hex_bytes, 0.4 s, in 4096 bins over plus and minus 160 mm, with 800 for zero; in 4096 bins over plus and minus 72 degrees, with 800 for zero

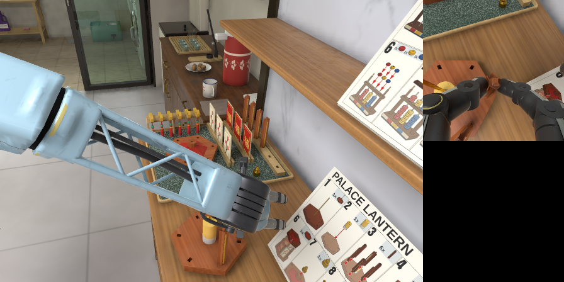R 101 575 545, 15 74 65, 99 -5 -16, 8, tips 0 -17 174, 30 95 176, 0 14 177, -30 95 176. Base. Camera 1533, 2 57 82, 100 -3 0

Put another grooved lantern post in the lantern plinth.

7ED7E484B7D37F0802FFF800800800800800800800800800800800800800800800
